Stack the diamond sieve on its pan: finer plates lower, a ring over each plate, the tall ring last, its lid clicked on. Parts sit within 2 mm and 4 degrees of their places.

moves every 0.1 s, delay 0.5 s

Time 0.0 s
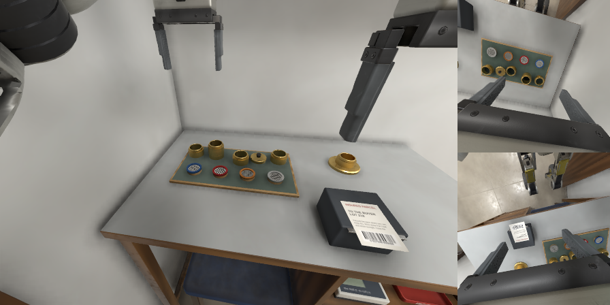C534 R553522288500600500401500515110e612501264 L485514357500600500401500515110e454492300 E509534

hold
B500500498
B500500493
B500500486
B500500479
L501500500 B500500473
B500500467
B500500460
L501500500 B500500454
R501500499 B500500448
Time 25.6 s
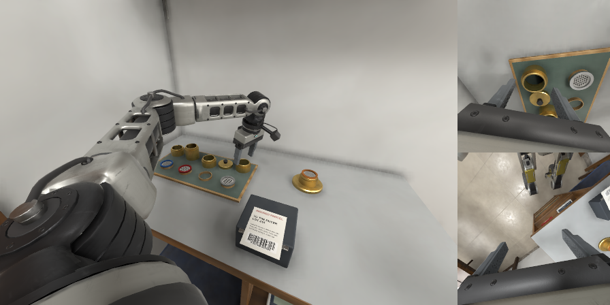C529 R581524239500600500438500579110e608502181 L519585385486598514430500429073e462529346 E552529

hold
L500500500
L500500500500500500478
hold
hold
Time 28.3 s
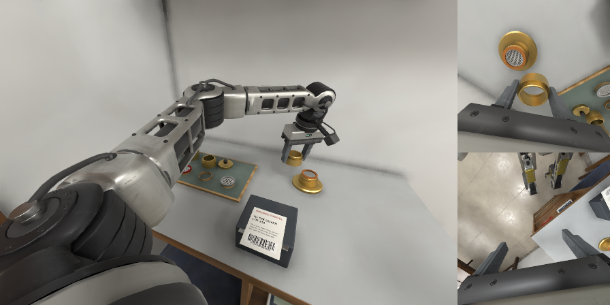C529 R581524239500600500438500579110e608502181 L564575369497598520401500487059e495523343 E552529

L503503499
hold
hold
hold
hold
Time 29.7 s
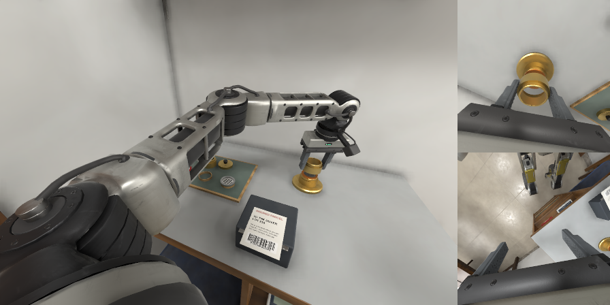C529 R581524239500600500438500579110e608503181 L575580365500598520400500501059e504525340 E552529

L500505500
L500504499
L500504499
L500504500
L500504500
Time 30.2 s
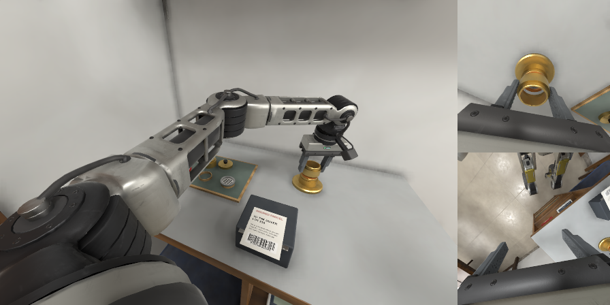C529 R581524239500600500438500579110e608503181 L574582366500598520400500501059e504527340 E552529

L500504500
L500504500
hold
hold
L499500500500500500515
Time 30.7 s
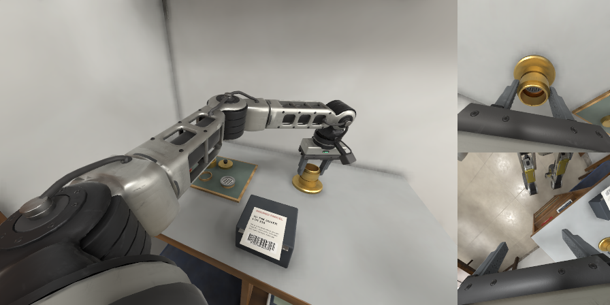C529 R581524239500600500438500579110e608503181 L574585365500598520400500500059e504528340 E552529

hold
L500500500
hold
L500499500
L500489500
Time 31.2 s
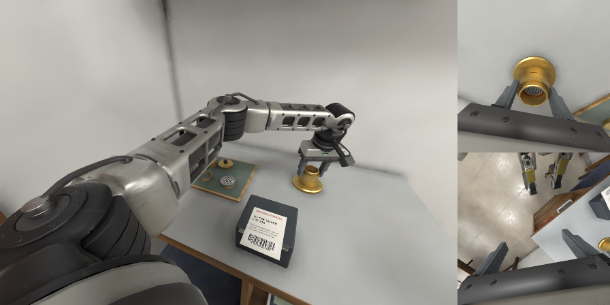C529 R581524239500600500438500579110e608503181 L574587366500598520400500500070e504528340 E552529

L499478500
L493467501
L483463503500499500503
L467473507500495500500
L453487509500491500497
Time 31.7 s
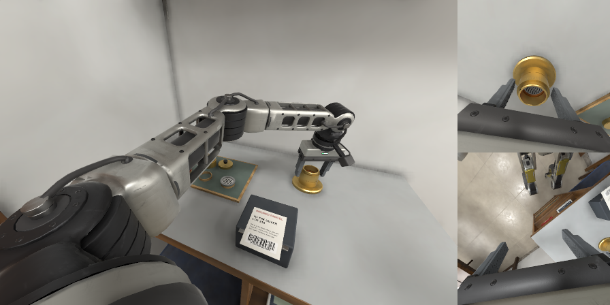C529 R581524239500600500438500579110e608503181 L574585366500598520400500500074e504528340 E552529

L447496511500490500500
L447499511500490500500
L447500510500490501500
L446501510499490501500e454502501
L447502511499490500500
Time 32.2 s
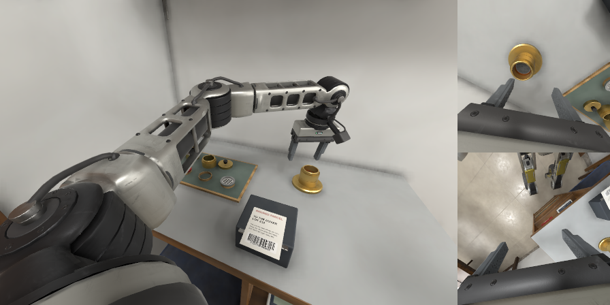C529 R581524239500600500438500579110e608503181 L561570368499598520400500493072e490521344 E552529

L447502510500491500503
L447501510500491501500
L447500511500491501494
L447501510500491500500
L447502510500490500500
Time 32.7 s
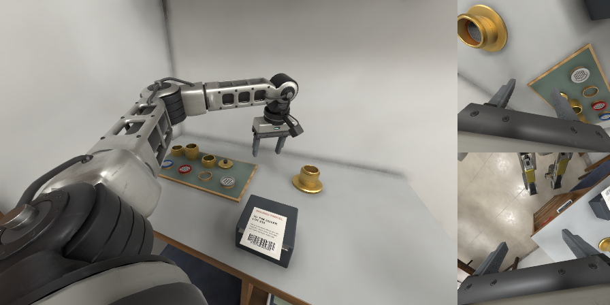C529 R581524239500600500438500579110e608503181 L531570374496598519403501475072e464523346 E552529

L448501510499490501500
L448500511500491501500
L447501510500491500500
L447502510500491500503
L448501511500491501500
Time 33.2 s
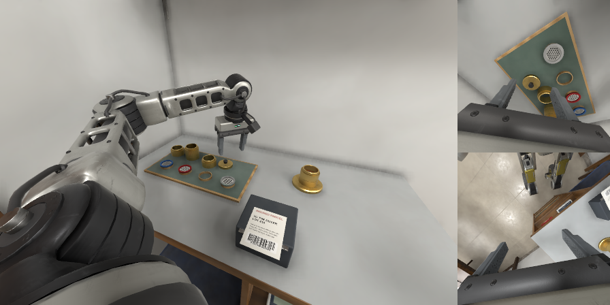C529 R581524239500600500438500579110e608503181 L502571380492598519409501458069e441530340 E552529

L447501510500491501494
L447503510500490500500
L448507510500489500500e486514485
L453515509500491501500
L460523508500493501500
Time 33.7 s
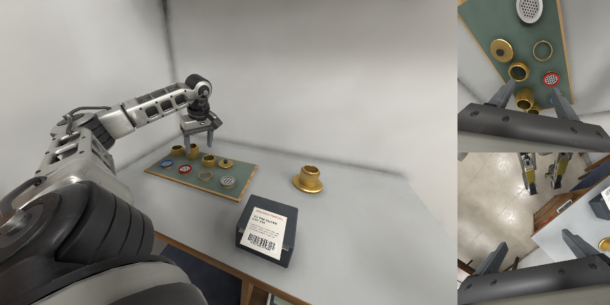C529 R581524239500600500438500579110e608502181 L472571386489598516418500443072e426537331 E552529

L474525505
L488522502
L497514501
L500506500
hold
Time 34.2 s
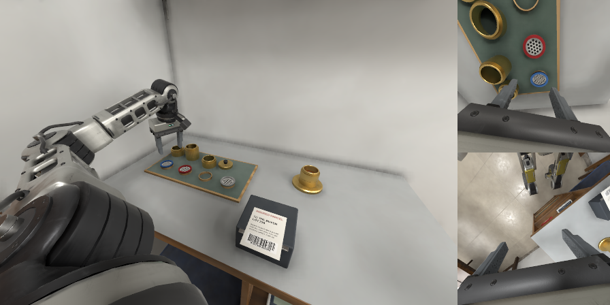C529 R581524239500600500438500579110e608503181 L446578391486598514429500429066e418543323 E552529

hold
hold
hold
hold
L500507499
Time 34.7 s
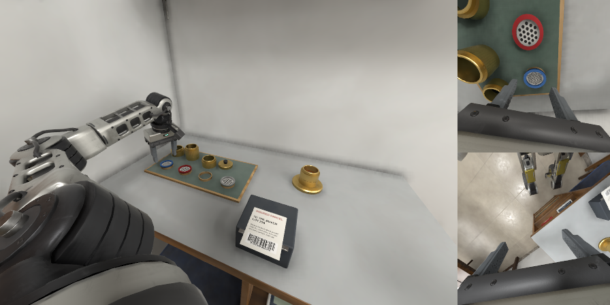C529 R581524239500600500438500579110e608503181 L443585391486598514430500429066e417544321 E552529

L501514499
L500515499
L500513499
L500508500
L500504500
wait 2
L500500500500500500478
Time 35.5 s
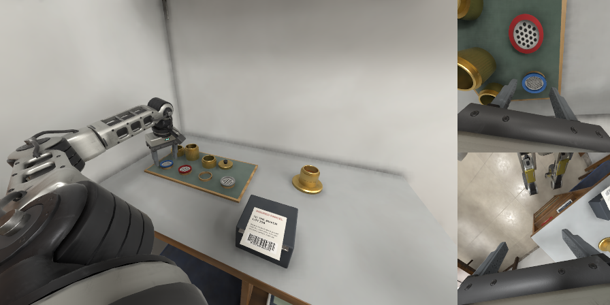C529 R581524239500600500438500579110e608503181 L443590391486598514430500429066e416544320 E552529

hold
hold
hold
hold
hold
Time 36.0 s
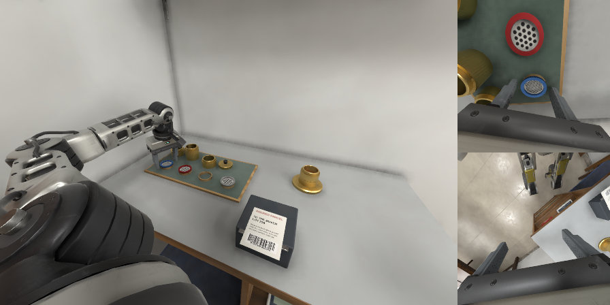C529 R581524239500600500438500579110e608503181 L443592391486598514430500429065e416545320 E552529

L501489500
L505477499e502501502
L520472496500502500500e506499507
L535473494500505500500
L546479492500508500500
L551487490500510500500
L553491490500510500500
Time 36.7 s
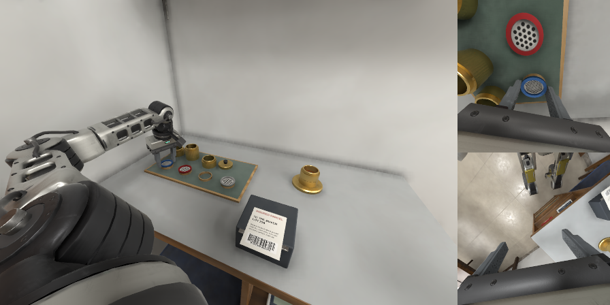C529 R581524239500600500438500579110e608503181 L443588391486598514430500429050e416544321 E552529

L553494490499510499500
L553495490499510499500
L554494490500509500500
L554494489500509500500
L553494490500509499500
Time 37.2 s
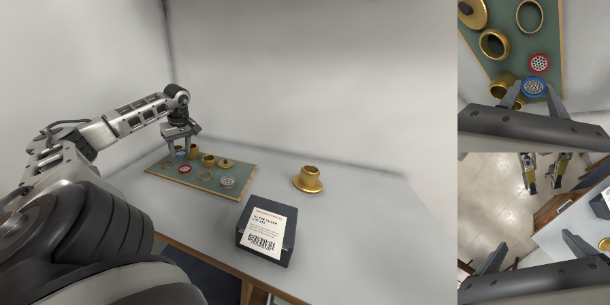C529 R581524239500600500438500579110e608502181 L465577386487598516421500439050e424539329 E552529

L553495490500509499500e533483515
L553495490500510500500e537482514
L553494490500510500500e539484512
L553494490500509499500
L553494490500509499500
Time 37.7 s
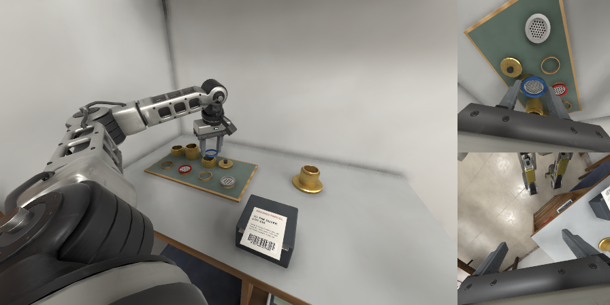C529 R581524239500600500438500579110e608502181 L495574381490598518411500454050e439531339 E552529

L553494490500510500500
L553495489500510500500
L553494490500509499500
L553494490500509499500
L554495490501510500500
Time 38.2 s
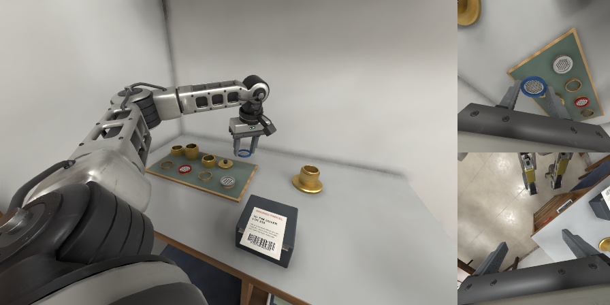C529 R581524239500600500438500579110e608503181 L524570375494598519404500470050e461523345 E552529

L553498490501511500500
L549500490500510499500
L536505493500507499500
L523509496
L510508499
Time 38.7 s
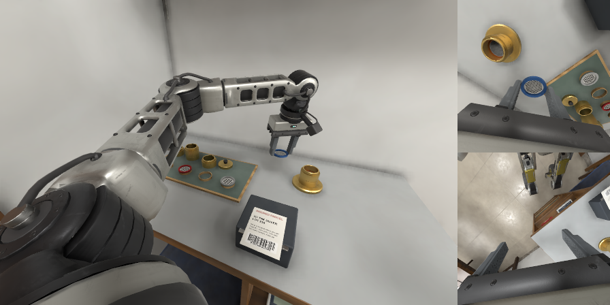C529 R581524239500600500438500579110e608502181 L554567369497598519401500488050e488519344 E552529

L502504500
hold
hold
hold
hold
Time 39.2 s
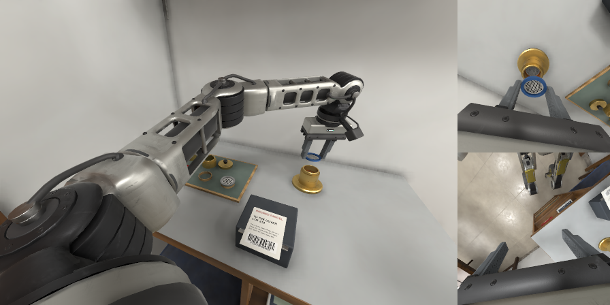C529 R581524239500600500438500579110e608502181 L574570365500598519400500501050e504521339 E552529

L500500500
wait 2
L500508500
L500517500e500503501
L500519501
L501515501
L500511500
L500506500
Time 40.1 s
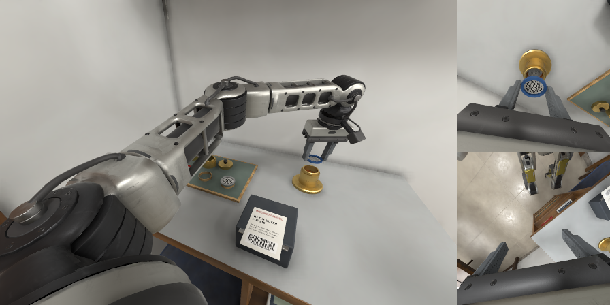C529 R581524239500600500438500579110e608503181 L574571365501598520400500501050e504522339 E552529

L500503500
L500503500
hold
hold
L500501500
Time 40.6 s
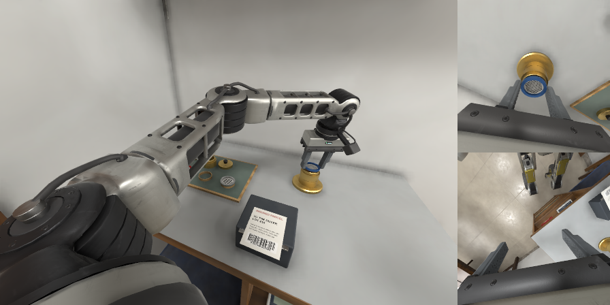C529 R581524239500600500438500579110e608502181 L575579365500598520400500501050e504524339 E552529

hold
L500501500500500500516
hold
hold
hold
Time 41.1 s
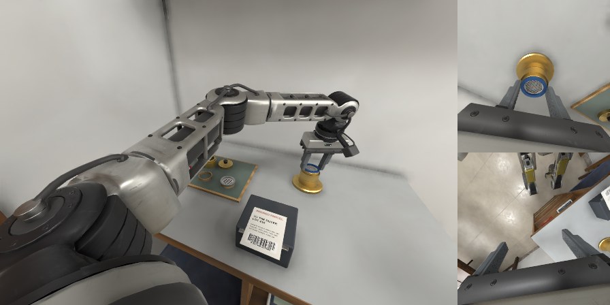C529 R581524239500600500438500579110e608502181 L575579365500598520400500501050e504524339 E552529

L500498500
L500488500
L497479501500499500500
L484477505500497500500
L468480510500494500505
L457488514500490500500
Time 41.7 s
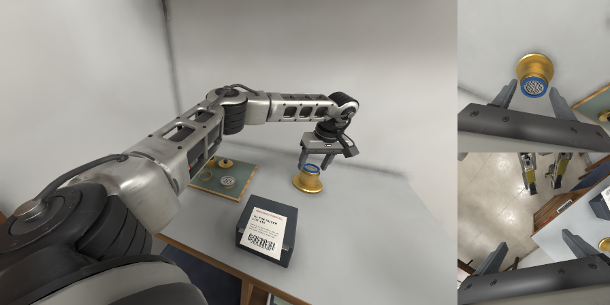C529 R581524239500600500438500579110e608502181 L575580365500598520400500501066e504524339 E552529

L451497515500486500500
L449502516500485500500
L449503517500486501500
L449504516500487501500
L449504516500487500500
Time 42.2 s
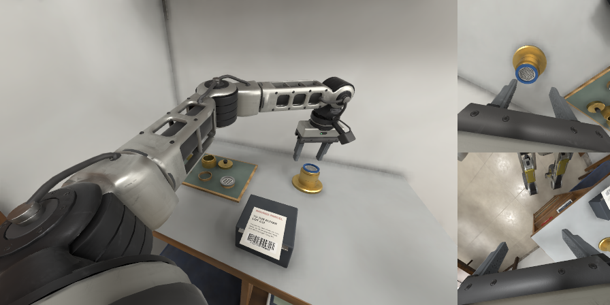C529 R581524239500600500438500579110e608503181 L565570368499598520400500494071e493520343 E552529

L449504516500486500500
L449504516499486500500
L449504516499487501500
L449504516500487501504
L449504516500486500500
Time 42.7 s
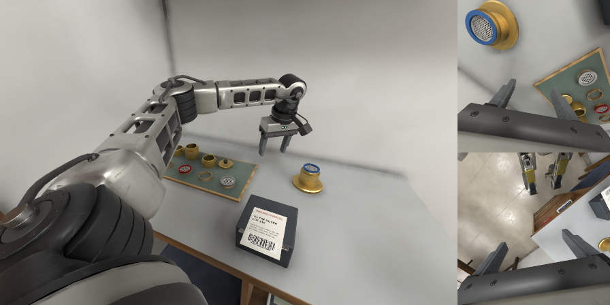C529 R581524239500600500438500579110e608503181 L537571377494598519405500468071e469522346 E552529

L449505516500486500500
L452507515500486500500
L457508513500487501500
L469511510500492501500
L482513506500498500503
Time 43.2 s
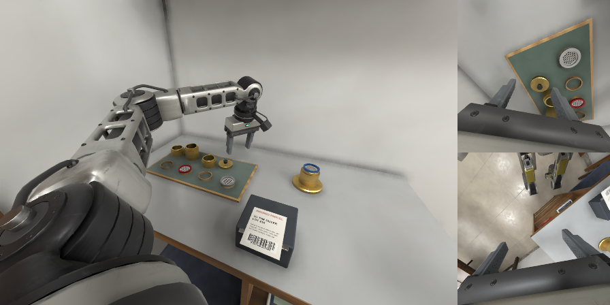C529 R581524239500600500438500579110e608503181 L508573386489598517417500444075e449528343 E552529

L491510503500500500500
hold
L500501500
L501500500500500500503
L501500500500500500495
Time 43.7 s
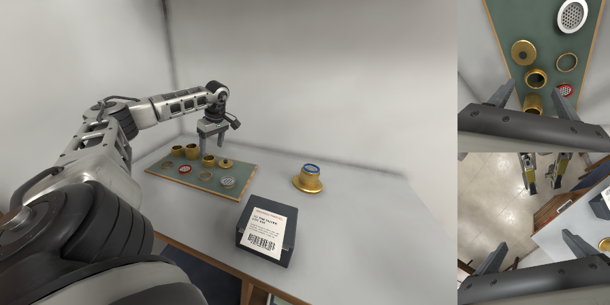C529 R581524239500600500438500579110e608502181 L486578393486598514430500429075e439532339 E552529

hold
L500500500
hold
hold
hold
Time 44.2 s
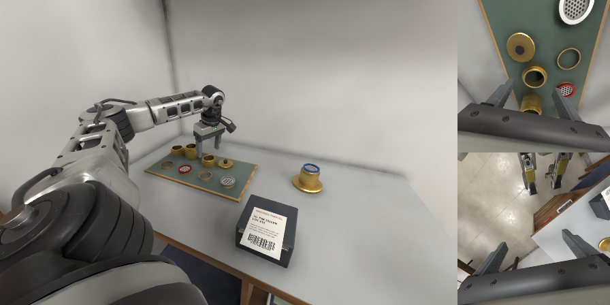C529 R581524239500600500438500579110e608502181 L485580394486598514430500429073e438532339 E552529

hold
L500508500
L499516500
L499521500
L500521500
L500518500
L500515500
L500510500
L500504500
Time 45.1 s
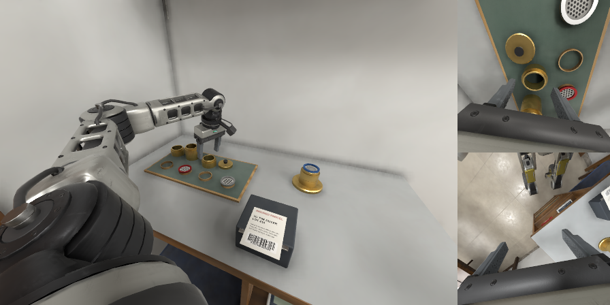C529 R581524239500600500438500579110e608502181 L485584394486598514430500429073e438533339 E552529

hold
L500500500500500500478
hold
hold
hold
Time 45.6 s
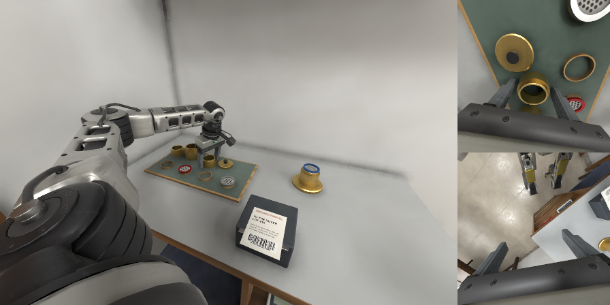C529 R581524239500600500438500579110e608502181 L485592394486598514430500429073e438534339 E552529

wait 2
L500490500
L501479499
L508468498e505491501
L516462495500501500500
L528469491500506501500
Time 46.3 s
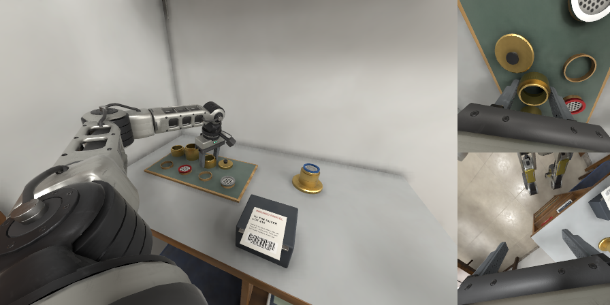C529 R581524239500600500438500579110e608502181 L485592394486598514430500429059e438534339 E552529

L538482488500511501500
L545490487500514500500
L548493486500514499500
L549494485500513500500e529488507
L549494485500513500500e531488506
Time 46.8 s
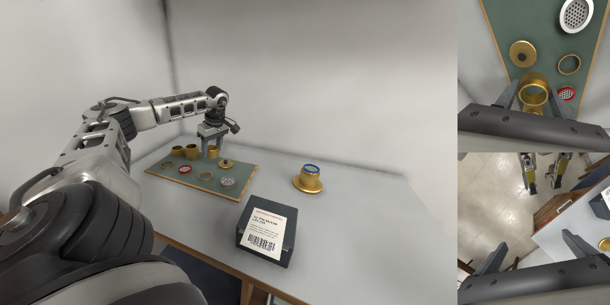C529 R581524239500600500438500579110e608503181 L492578391486598514427500431059e442531341 E552529

L549493485500512500500e534489505
L549495484500512500500e536492504
L548495485500513500500e537492502
L548494485500513499500e537492500
L549494485500512499500
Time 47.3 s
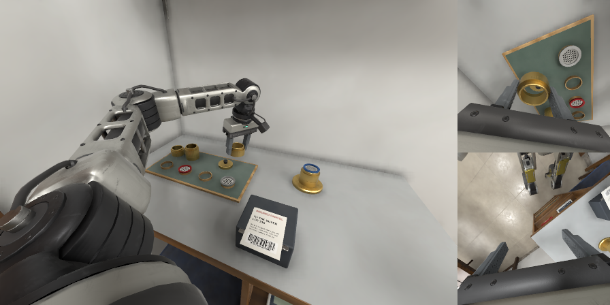C529 R581524239500600500438500579110e608502181 L518573384490598518412500452059e457525345 E552529

L549494485500512500500
L549495485500513500500
L548496485501514499500
L545498486501514499500
L539501487500512500500
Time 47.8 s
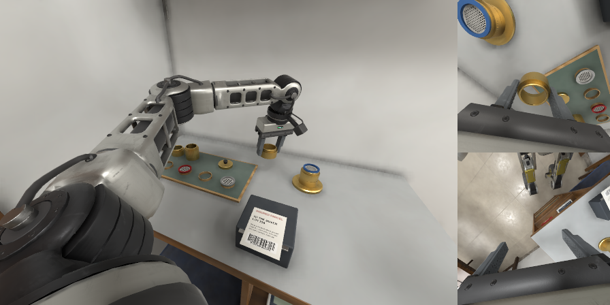C529 R581524239500600500438500579110e608503181 L545571375495598519403500474059e479521345 E552529

L528506491
L517508495
L507506498
L501502499
L499501500
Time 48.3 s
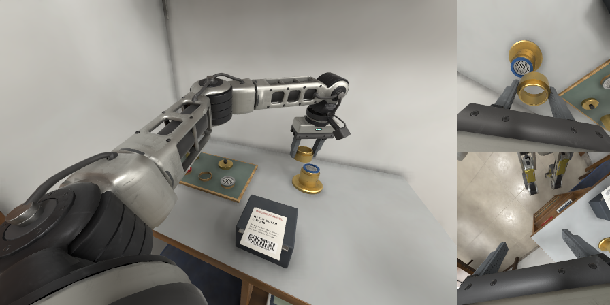C529 R581524239500600500438500579110e608503181 L570570367499598520400499499059e500520340 E552529

hold
L500499500500501500500
hold
hold
hold
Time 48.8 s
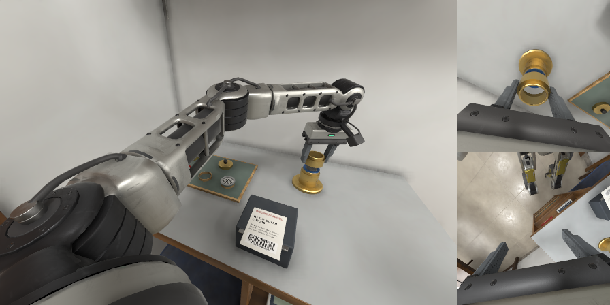C529 R581524239500600500438500579110e608503181 L575573366500598520400500500059e504522339 E552529

L500501500
L500503500
L500504500
L500504500
L500505500
L500505500
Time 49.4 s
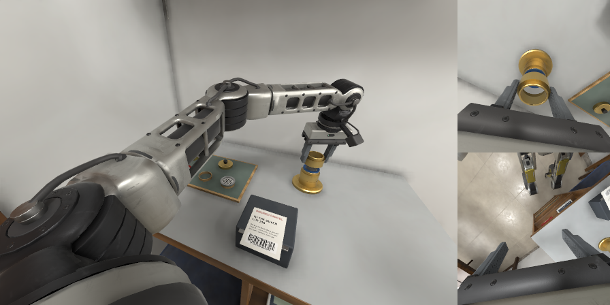C529 R581524239500600500438500579110e608503181 L575573366500598520400500501059e504522339 E552529

L500504500
L499504500
L499504499
L500504500
L500505500
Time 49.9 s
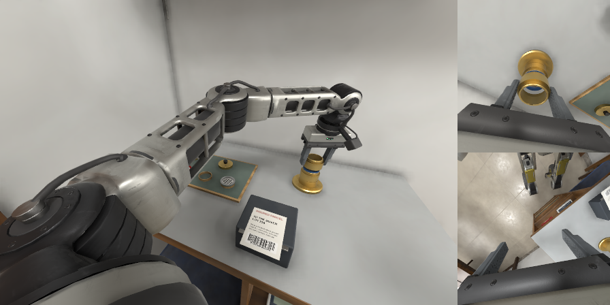C529 R581524239500600500438500579110e608503181 L575576366500598520400500501059e504523339 E552529

L500505500
L500504500
L500504500
L500503500
hold
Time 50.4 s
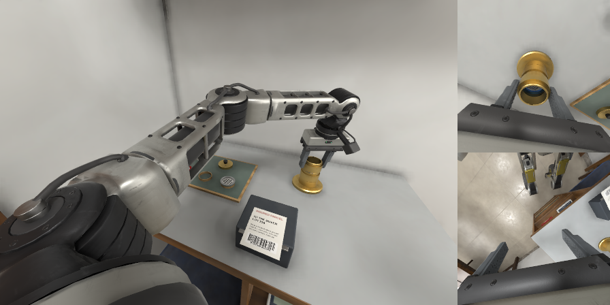C529 R581524239500600500438500579110e608503181 L575578366500598520400500501059e504524339 E552529

hold
L500501500500500500514
hold
hold
hold
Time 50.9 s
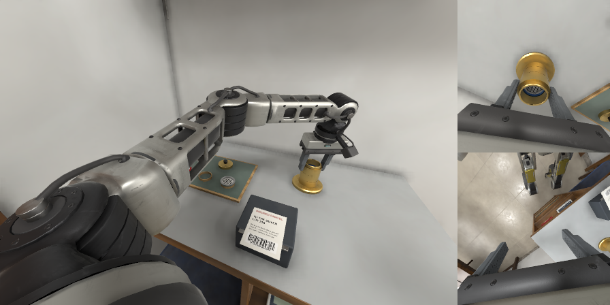C529 R581524239500600500438500579110e608503181 L575580366500598520400500501059e504525339 E552529

L500494500
L500483499
L495472499
L486466499
L476472500500495500503
L468488499500488500500e471490508
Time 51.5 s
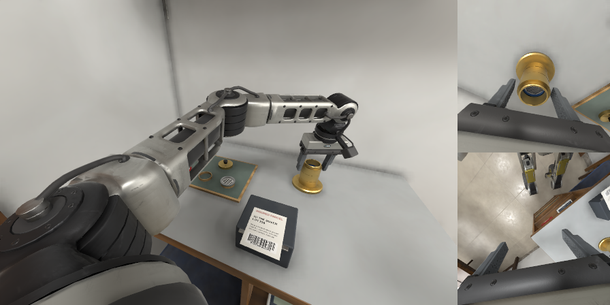C529 R581524239500600500438500579110e608503181 L575580366500598520400500501073e504525339 E552529

L461501499500484500495
L455507498500482500500
L450511498500482500500
L447512498499482500500
L446512498499482501497
